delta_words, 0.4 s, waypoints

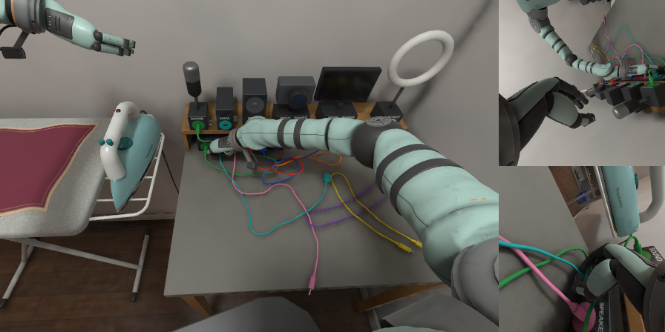R -76 592 502, -8 93 36, -99 -10 3, 0, tips 14 31 91, 16 46 92, 5 37 55. L -236 226 463, 45 53 72, -85 0 53, 20, tips 13 -23 105, 18 -55 105, 4 -56 105. Base. Head -19 46. Camera 607, 3 79 61, 100 -3 0

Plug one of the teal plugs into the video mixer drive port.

R near 1 open 11t500493500i499509500m500499508 L open 1t500500500i500500500 B500500500
